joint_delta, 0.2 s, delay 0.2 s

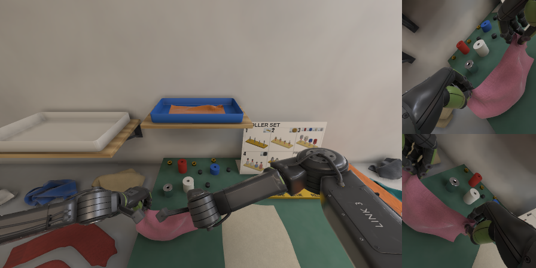R joints 88 15 -107 118 -138 81 -78, 404 28 88, 1 0 -100, 98 18 1, 0, tips 17 50 119, 20 65 125, 3 62 124, -12 59 122, -28 60 109. L joints 72 69 -91 133 40 -58 61, 407 213 94, 2 -1 -100, -96 27 -2, 0, tips 15 -53 119, 22 -59 126, 4 -56 125, -12 -50 122, -28 -52 109. Torso joints 469. Base. Head 0 32. Camera 111 1 612, 85 0 -52, 0 -100 0

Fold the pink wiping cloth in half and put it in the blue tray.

R538538524534542498471500t503526483i500477491m501488495r500499500l500500500 L533484525512550457494500t506474482i497525488m501513493r500499500l500499500 E501500
